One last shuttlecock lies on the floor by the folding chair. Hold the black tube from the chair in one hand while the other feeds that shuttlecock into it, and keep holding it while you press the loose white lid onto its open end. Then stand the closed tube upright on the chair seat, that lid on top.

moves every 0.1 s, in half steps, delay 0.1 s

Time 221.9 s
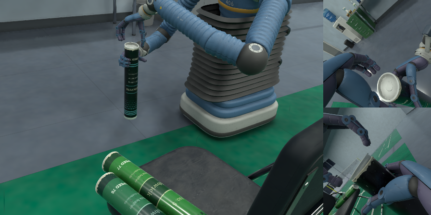C530 R481640615535493407407504465064t510504644i522585641m507581641r490587637e520660787 L476619618490599502587510451092t515512641i523405642m506405642r490404637e588596524

Lt499500502i500502500m500502500r500502500
Lt500497501i500505500m500505500r500505500
Lt500495499i500505500m500505500r500505500
Li500505500m500505500r500505500
hold
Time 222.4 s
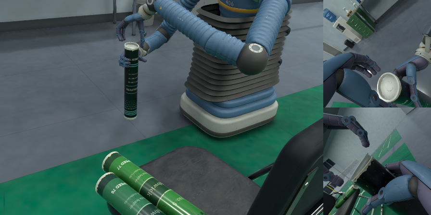C530 R481640615535493407407504465064t510504644i522585641m507581641r490587637e520660787 L475619618490599502587510451084t515509642i523410642m506409642r490409637e588596524

Lt500497498m500502500
Lt500495499
Lt500499500i500501500
L501496502t500497501i500503500m500502500
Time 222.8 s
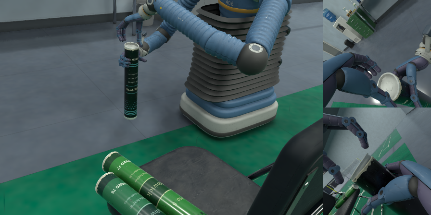C530 R481640615535493407407504465064t510504644i522585641m507581641r490587637e520660787 L475619618490599502587510451079t515507642i523412642m506412642r490411637e588596524

Lt500499500i500501500m500501500
Lt500497501i500501500
Lt500499500i500498500m500499500
hold
Lt500501499i500499500
hold
hold
Lt500501500
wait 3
L498504501503500500500
L498510501504498502500
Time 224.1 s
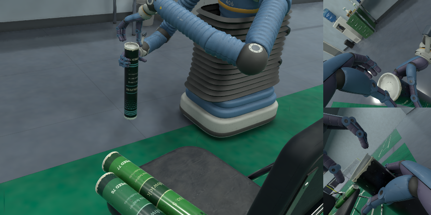C530 R481640615535493407407504465064t510504644i522585641m507581641r490587637e520660787 L475619619490599502587510451077t515505642i523413642m506413642r490411637e588596524

L500512500504498502500
L500510500504500502500
hold
L501500502
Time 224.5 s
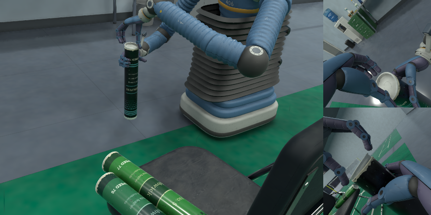C530 R481640615535493407407504465064t510504644i522585641m507581641r490587637e520660787 L475621619489599505587512452077t515505642i523413642m506412642r490412637e590599525

hold
hold
Lt500497500i500504500m500504500r500503500
Lt500496501i500505500m500505500r500505500
Lt500495501i500505500m500505500r500505500
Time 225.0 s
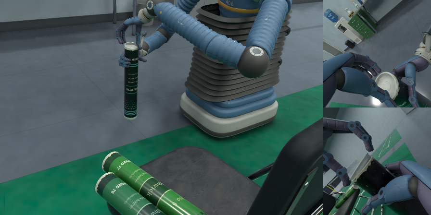C530 R481640615535493407407504465064t510504644i522585641m507581641r490587637e520660787 L475622619489599506587512452073t515503642i523415642m506415642r490413637e590599525

Lt500498500i500501500m500501500r500504500
Lt500493502i500503500m500501500
Lt500488502i500507499m500503499r500505500
Lt500484503i499509499m500505499
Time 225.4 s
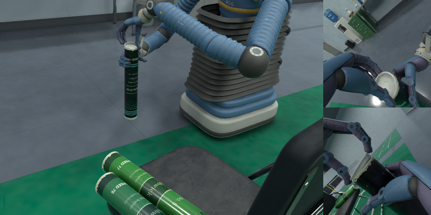C530 R481640615535493407407504465064t510504644i522585641m507581641r490587637e520660787 L475622619489599506587512452066t515499643i523418642m506418642r490418637e590599525

Lm500504499
Li499509499m500505499r500503500
Lt501491502i500507500m500503500
Lt501495501i500504500m500502500
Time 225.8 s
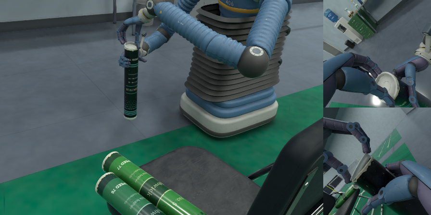C530 R481641615535493407407504465064t510504644i522585641m506581641r490587637e520660787 L475622619489599506587512452060t515496644i523420642m506420641r490423638e590599525

Lt500496501i500503500m500502501r500503500
Lt500498500i500502500m500501500
Lt500498500
Lt500499500i500501500
Lt500499500
Rt503509502m501498500
Lt500501500i500499500m500499500r500499500
Lt500504500i500496500m500495501r500493500
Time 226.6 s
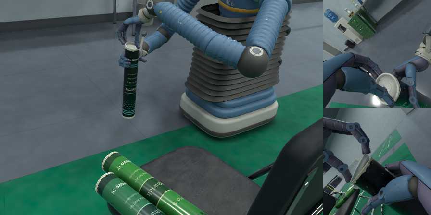C530 R481640615535493407407504465064t509504644i522585641m506581641r490587637e520660787 L475621619489599506587512452058t514495643i523422642m506422642r490426638e590599525

Lt501508499i500492500m500492501r500487500
Lt501509498i500491500m500492500r500487500
Lt501508498
hold
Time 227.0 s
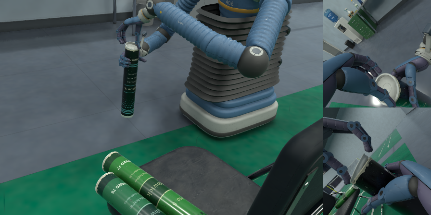C530 R481640615535493407407504465063t510505645i522584641m507581642r491586637e520660787 L475622619489599506587512452072t515502643i523414642m506415642r490414638e590599525

Lt500501500m500499500
hold
hold
hold
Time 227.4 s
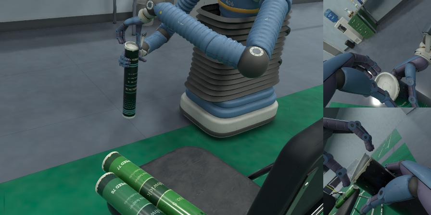C530 R481640615535493407407504465063t511505645i522584641m507581642r491586637e520660787 L475622619489599506587512452078t515506642i523412642m506412642r490411638e590599525

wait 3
Rt500508500r500499500
hold
hold
L503486500
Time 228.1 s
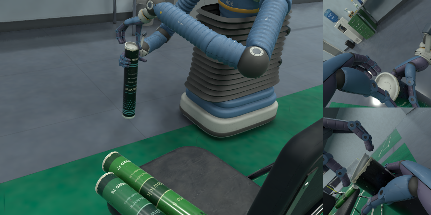C530 R481640615535493407407504465065t510503644i522585641m507581642r491586637e520660787 L475622619489599506587512452078t515505642i523412642m506412642r490411638e590599525

L503476500
L503470500
L501472502
L500482500
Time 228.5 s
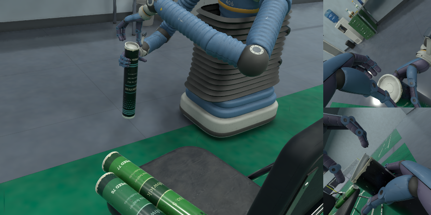C530 R481640615535493407407504465065t510503644i522585641m507581642r491586637e520660787 L475618619489599506587512452078t515505642i523412642m506412642r490411638e589597524

hold
L502496499
Rt502509502m500499499
L501496502i500502500m500502500r500502500
L498496504503502500500t500496501i500505500m500505500r500505500
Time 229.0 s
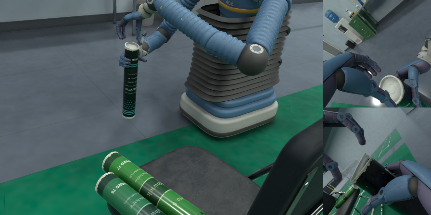C530 R481640615535493407407504465064t510503644i522585641m507581642r491586637e520660787 L475616619489599506587512452078t515505642i523412642m506412642r490411638e589596524

L492496507503506500500t500493501i500508500m500508500r500508500
L485494507501508502500t500490502i500510500m500510500r500510500
L481492511503510503500t499489501i500511500m500511500r500511500
L482494513504510502500t499489501i500511500m500511500r500511500
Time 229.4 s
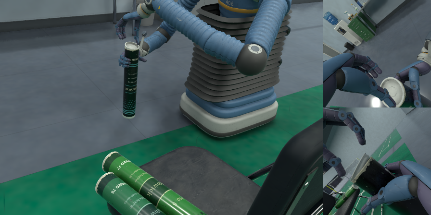C530 R481640615535493407407504465064t511504645i522584641m507581641r491586637e520660787 L473616620489599508585513449063t515499643i523420642m506421642r490420638e587597525

L487496509503508500500t500489501i500511500m500511500r500511500
L494494505t500494501i500505500m500505500r500505500
L498494501500502500500t500495500i500505500m500504500r500504500
Lt500496500
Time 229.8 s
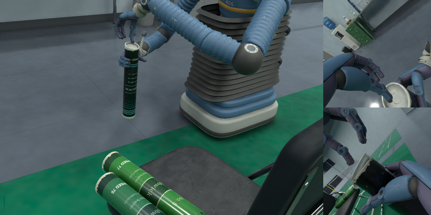C530 R481640615535493407407504465064t511504645i522584641m507581641r491586637e520660787 L470616622489599510582515445037t515486645i523434642m506434642r490433638e585597526

Li500502500
Lt500496500i499503499m500502499
Lt500499500i499500500m500501500
Li500499500
hold
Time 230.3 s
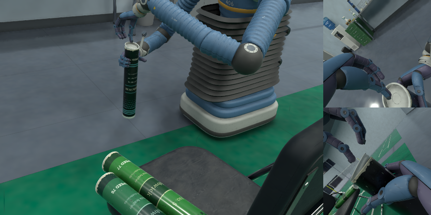C530 R481640615535493407407504465064t511504645i522584641m507581641r491586637e520660787 L470615622489599510582514444029t515481645i522437642m506436642r490435638e585597527

Rt500509501i500490499
hold
hold
L501502502e500500500
L500508503
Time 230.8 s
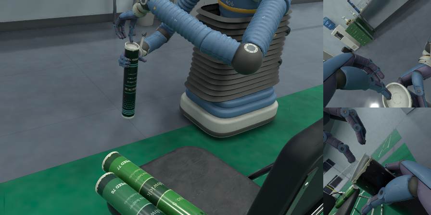C530 R481640615535493407407504465063t510504645i523584641m507581641r491586637e520660787 L470615622489599510582514444030t515481644i523436642m506436642r490435638e585597527

L498514504
L498518504501500502500
L500514503
L500508503
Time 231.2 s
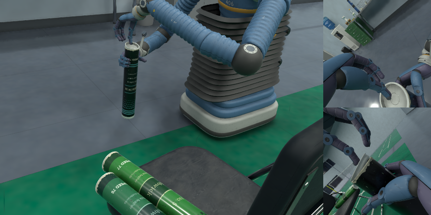C530 R481640615535493407407504465063t510504645i523584641m507581641r491586637e520660787 L469619623489599510582515445030t515481644i523436642m506436642r490435638e585598527

Rt502508501 L500502503
L500500500
hold
hold
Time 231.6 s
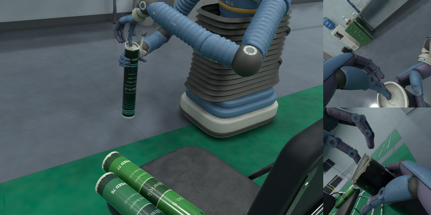C530 R481640615535493407407504465064t510504644i523584641m507581641r491586637e520660787 L469621623489599510582515445030t515481644i523436642m506436642r490435638e585599527

Lt500499500i500502500m500502500r500502500
Lt500495500i500505500m500505500r500505500
Li500505500m500505500r500505500
Lt500495500i500505500m500505500r499505500
Lt500495500i500505500m500505500r499505500
